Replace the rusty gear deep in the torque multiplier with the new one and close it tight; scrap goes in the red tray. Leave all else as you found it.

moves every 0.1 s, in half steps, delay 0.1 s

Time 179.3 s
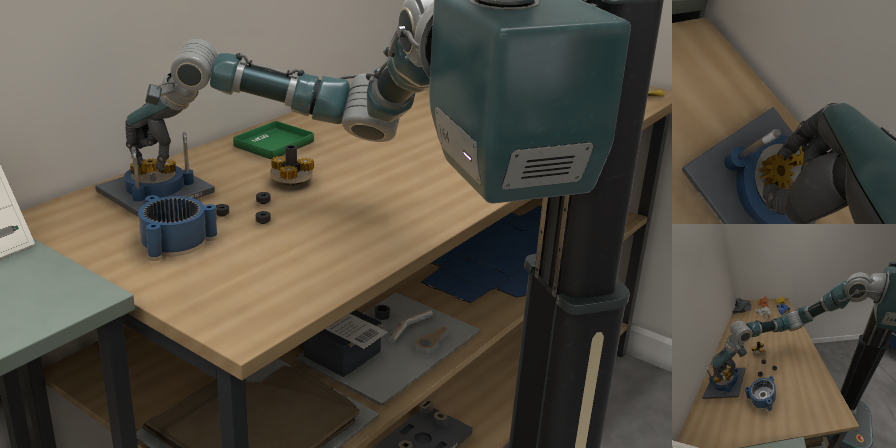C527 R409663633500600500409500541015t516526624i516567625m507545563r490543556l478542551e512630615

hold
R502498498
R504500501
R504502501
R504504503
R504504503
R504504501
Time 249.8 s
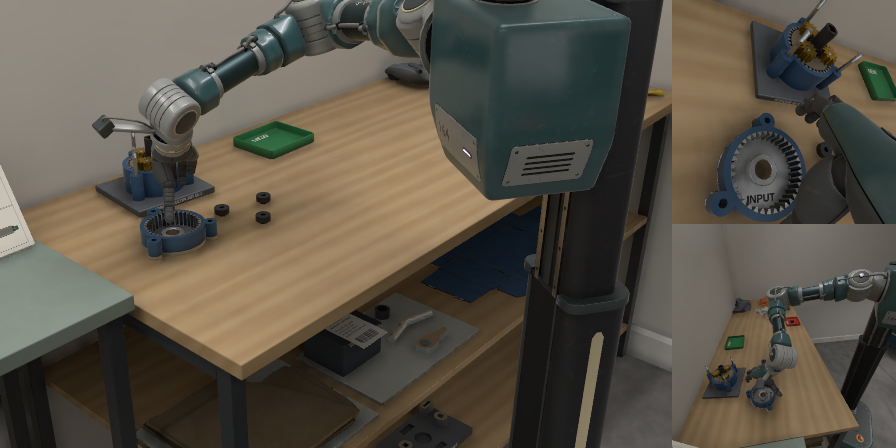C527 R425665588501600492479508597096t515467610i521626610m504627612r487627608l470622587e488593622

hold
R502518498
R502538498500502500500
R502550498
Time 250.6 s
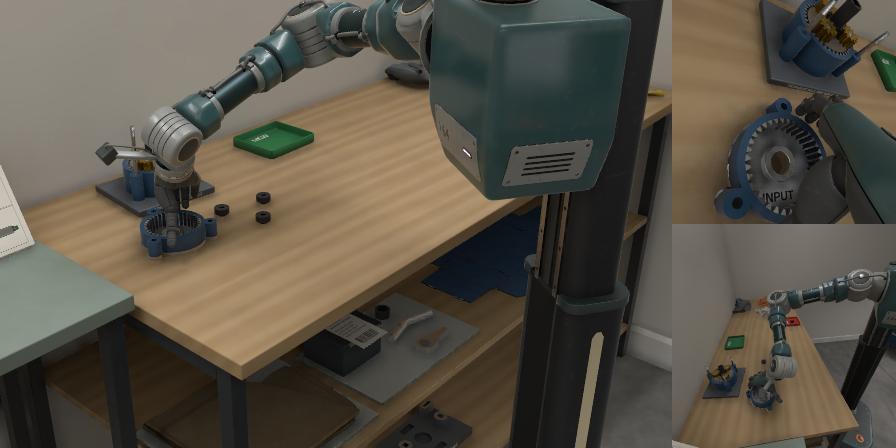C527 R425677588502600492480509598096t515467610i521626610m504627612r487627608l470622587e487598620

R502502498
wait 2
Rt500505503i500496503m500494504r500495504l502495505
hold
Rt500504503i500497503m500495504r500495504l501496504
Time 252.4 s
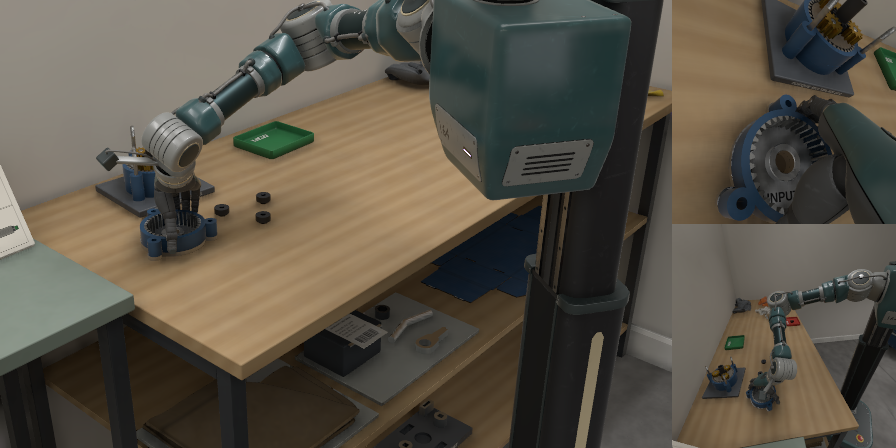C527 R425678588502600492480508598096t515480619i521624612m504620617r487615618l472604602e487599619

Rt500502501
hold
Rt500499500r501501499l500503498
Rt500510503i500494503m500496501r501502498l500507494
Rt501532506i500484507m500491503
Rt502556500i499473509m500483504r500496501l500504497
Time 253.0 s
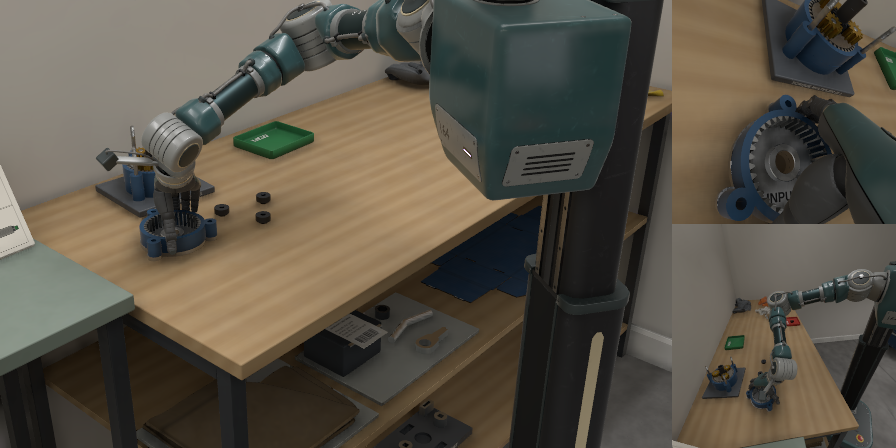C527 R425678588502600492480509598096t515483620i521622613m504620617r488616617l472609599e487599619

Rt503555495i499473508m500483504r500491503
Rt502551494i499473507m501483503r500492503
Rm501482503
Rl500498501
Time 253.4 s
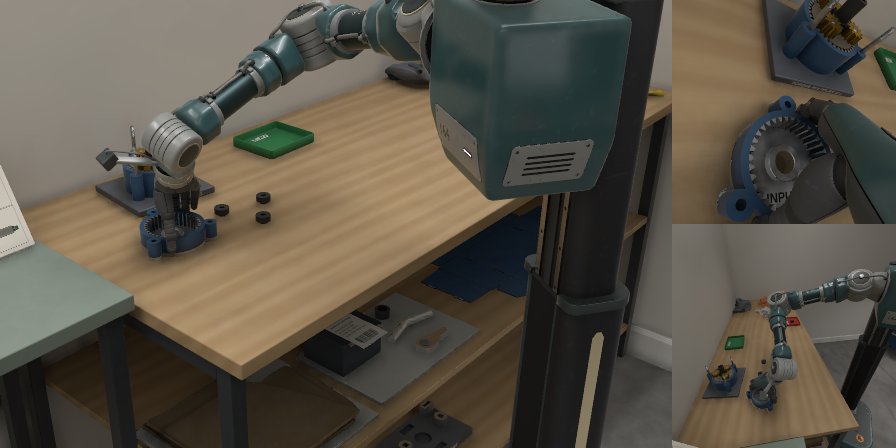C527 R425678587502600492480508598096t516497624i521617615m503617618r487613617l472613596e487599619

hold
hold
R502472500r501495502l500502499
R502444502
R494416513t500550493r501497501
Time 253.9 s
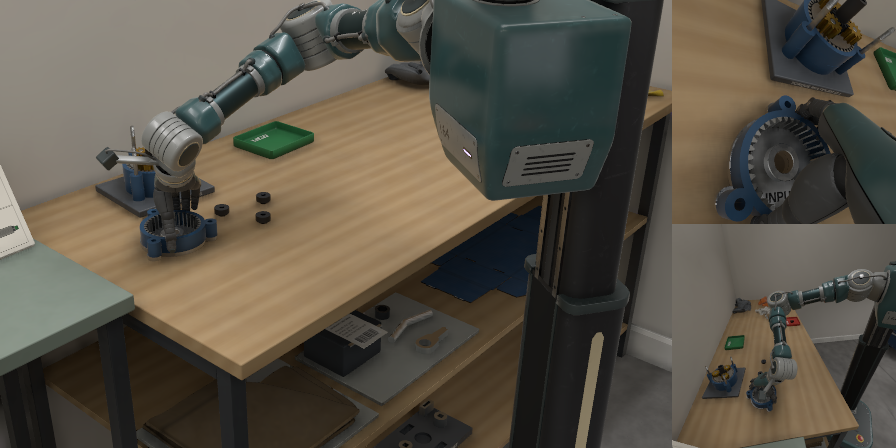C527 R425678588502600492480509598096t516497624i521617615m504617618r488613617l472610598e487598620

R492398527500498500500r500498501l500498501
R486394544
R482404556500498500500
R478420568500498500500r501498500l500502499
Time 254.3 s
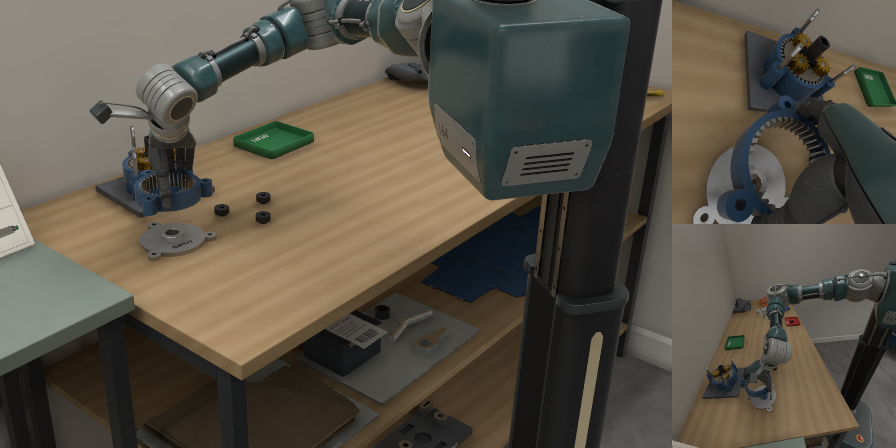C527 R423658594502600491479509597096t515498624i521617615m504617618r488614617l472610598e491590624

R473434577
R470452587502496500500
R469468595r501493502l501498501
R468476597502498502500
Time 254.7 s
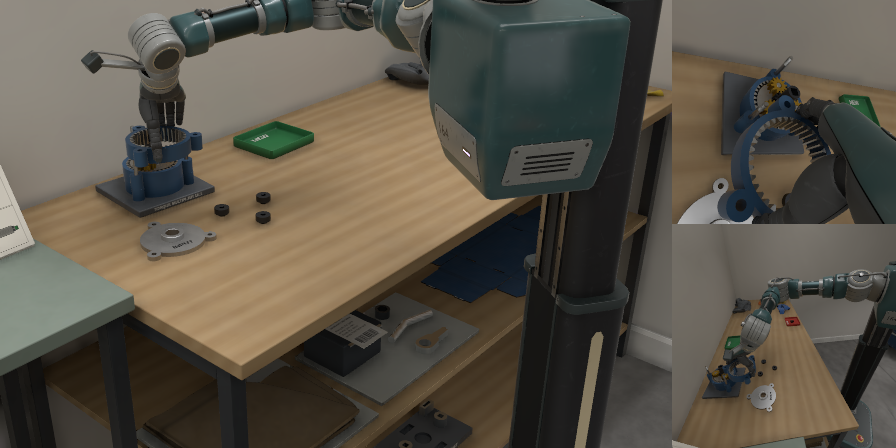C527 R417645610503600491477509597096t515498624i521617615m504617618r488614617l472613596e496584627

R469482595
R472492583502498502500r500495502l500502499
R476504567
R486518540
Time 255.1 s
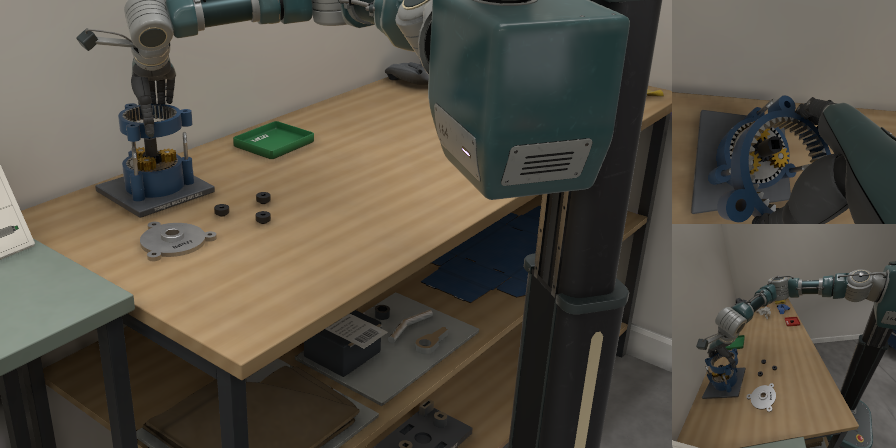C527 R409643631502600491476509597096t515497624i521617615m504617618r488613617l472611597e497583628

R496524518r501494502l500498501
R502516502
hold
Rl500502499
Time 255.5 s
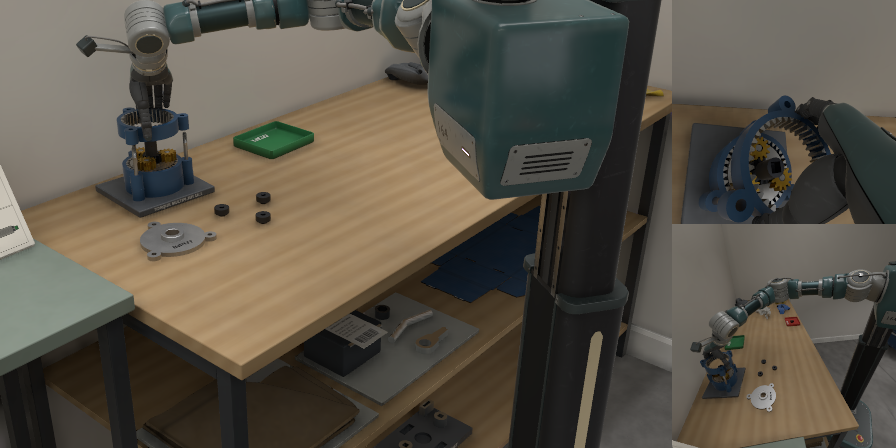C527 R407648637502600491475509597096t515497624i521617615m504617618r488613617l472610598e496585627

hold
hold
R502496500l500498501
R502498500502500498500
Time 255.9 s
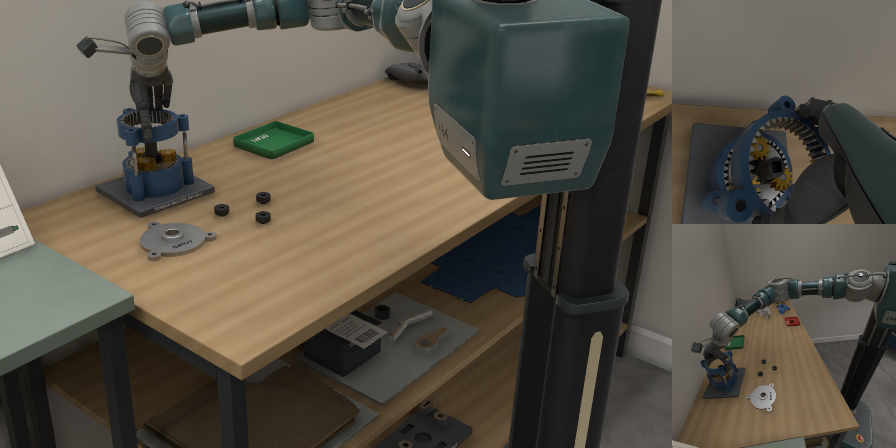C527 R407648637502600492476509597096t515497624i521617615m504617618r488613617l472612597e496585627

R502498500
R502498500502500498500l500502499e490498497
R502500500
R502502498
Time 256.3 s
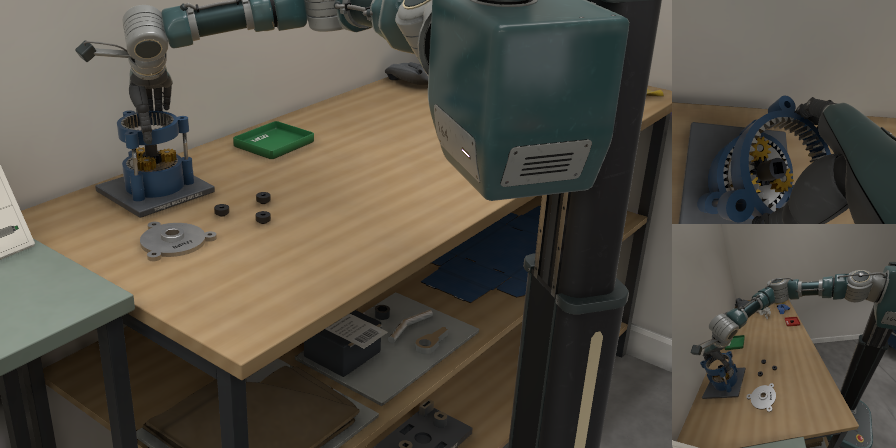C527 R407650638503600493476508597096t515497624i521617615m504617618r488613617l472612597e495585626

R505506497i499472507m501481503l500498501
R505506497
R503512496
R502516498m500481504l500502499
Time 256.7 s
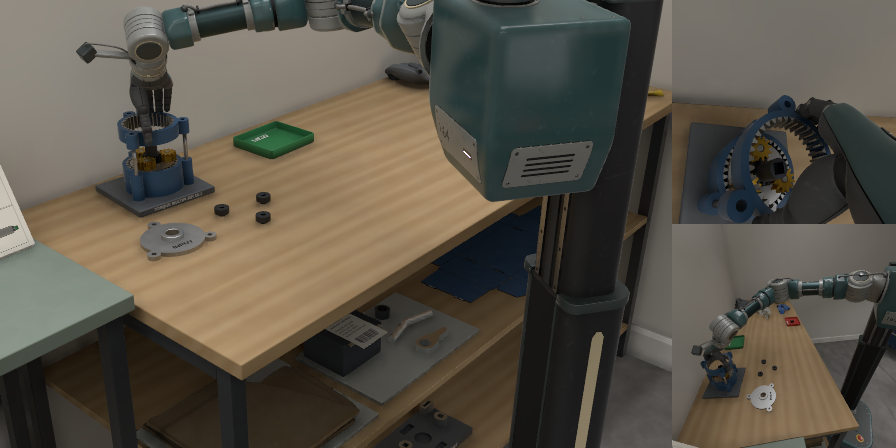C527 R407650638503600493476508597096t514497624i521617615m504617618r488613617l472610598e494585626

R502494498
hold
Rt503550493l500498501
hold
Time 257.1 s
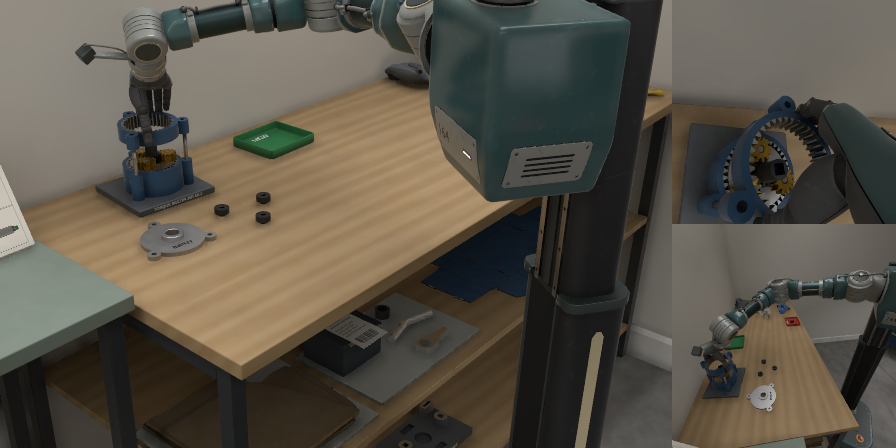C527 R407650638503600494476507597096t514497624i521617616m504617618r488613617l472612597e494585626

hold
Ri498473507l500502499
R503496496
R502502498
R502506498l500498501
R502510498
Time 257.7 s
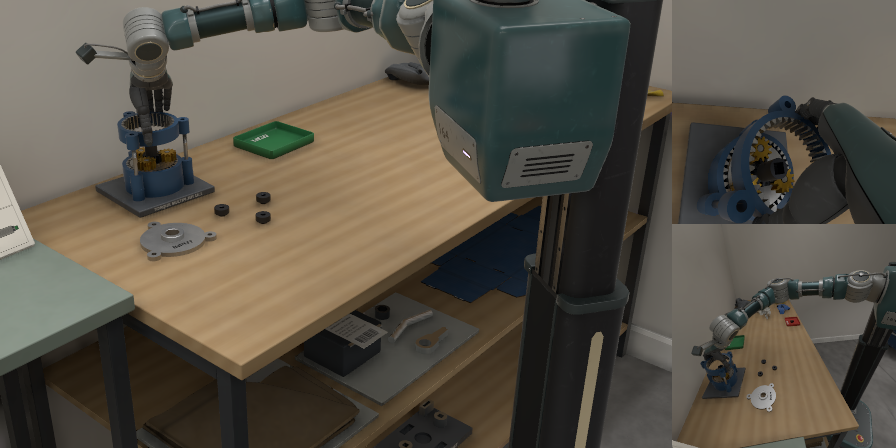C527 R407650638503600493476507597096t514497624i521617615m503617618r488613617l472612597e494585626

R502514498
R502520498l500502499
R502494500498500500500
hold
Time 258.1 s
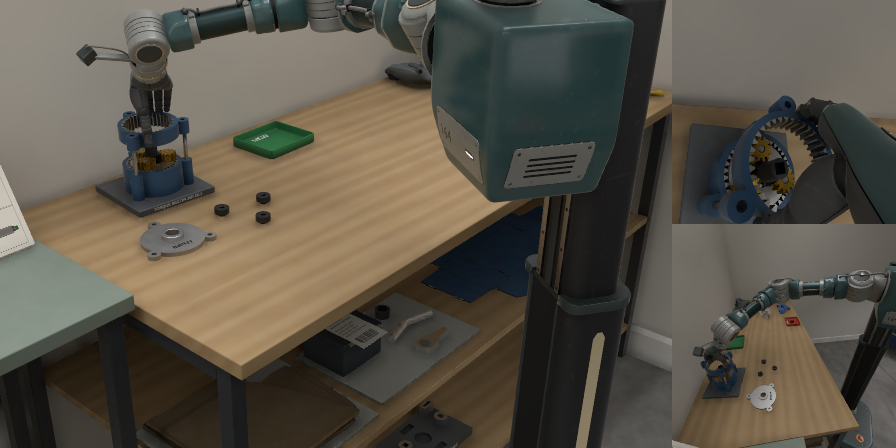C527 R407651637502600495475505597096t514497624i521617615m503617618r487613617l472611597e494586626

R502496500l500498501
hold
hold
Rt504551493r501495502l500502498
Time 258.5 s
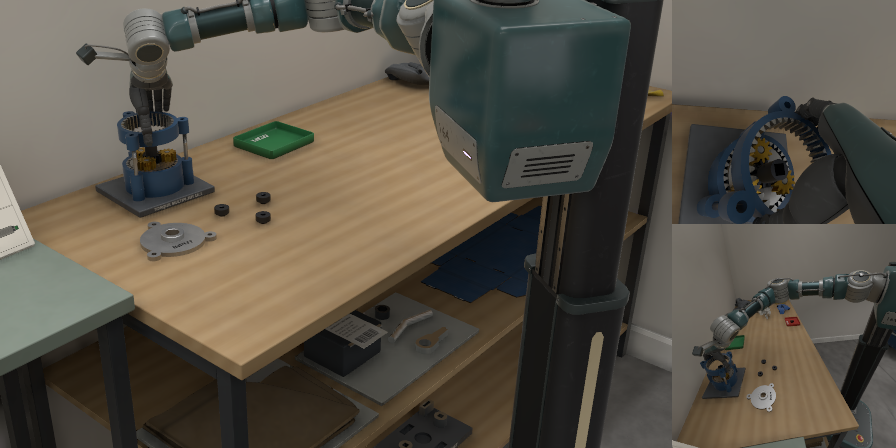C527 R407650638502600494475506597096t514497624i521616616m503617618r487613617l472610598e494585626

R503496496498502498500
R503494496496500497500
R503494496r501498501l500501500
R505494497498498500500
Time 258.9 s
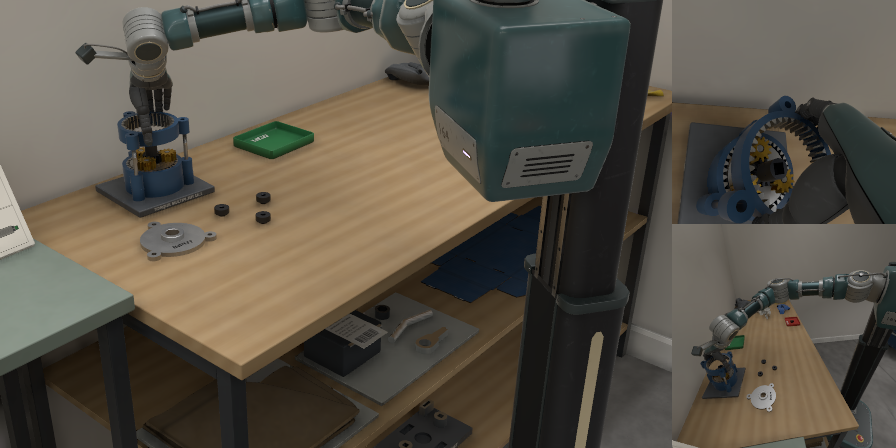C527 R407650638503600493475507597096t515497624i521616616m503617618r487613618l472612596e494585626

Rr501499500l500499501
Ri499472507r501500500l500497502
R504496499
R502496500t502550493r501497501l500501499
R500496500500502500500
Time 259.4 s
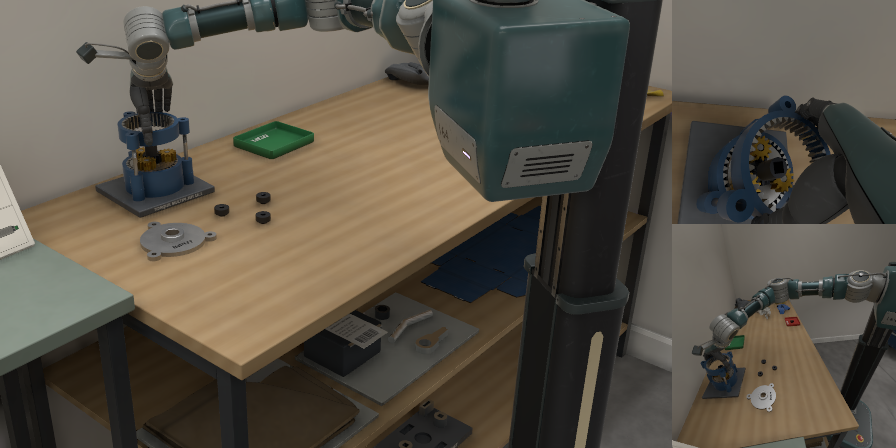C527 R407650637503600493475508596096t515497624i521617616m503617618r488614617l472610598e495585627

R500496500500504500500m501482503r501498500
R500496498
R501496496500502500500r501496501
R503496494500502500500r501493502
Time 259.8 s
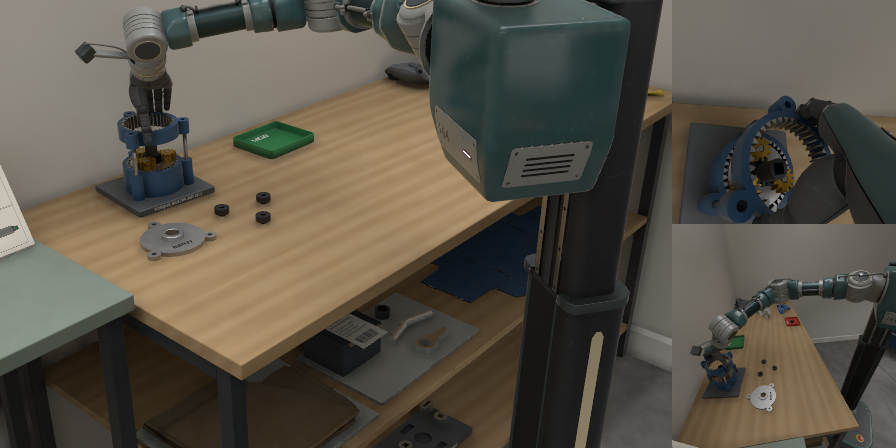C527 R407650638503600493476508597096t514497624i521616616m504617618r488614617l472612596e494585626

R505496497500502500500
hold
R504496499
R502496500
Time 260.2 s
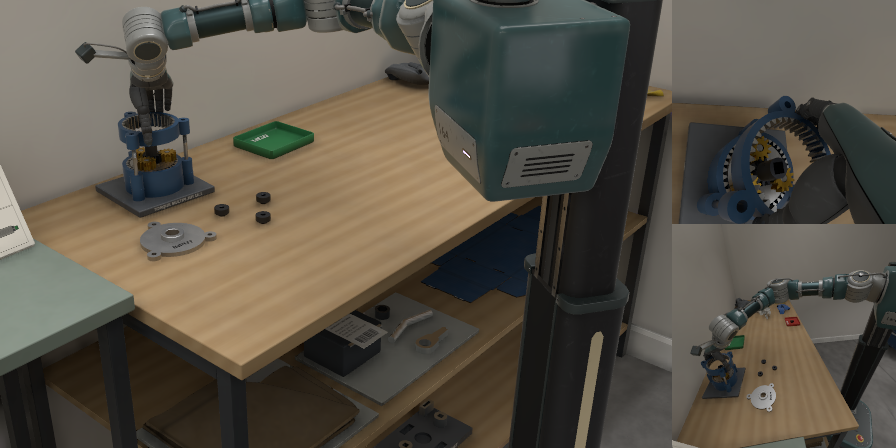C527 R407650638503600493477508597096t514497624i521616616m504617618r488613617l472612596e494585626

R502494500500498500500
R502492498
hold
R503492496
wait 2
R503494496
